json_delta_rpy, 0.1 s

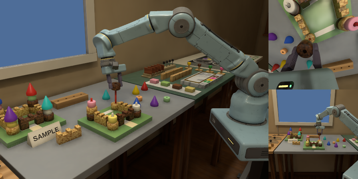R 668 -36 136, -15 22 -96, 82 57 0, 41. Camera 609 892 439, -4 -94 -33, -100 4 1

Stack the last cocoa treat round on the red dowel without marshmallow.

{"arm": {"position": {"x": 0.3, "y": 0.2, "z": -5.9}, "grip": 0.52}}
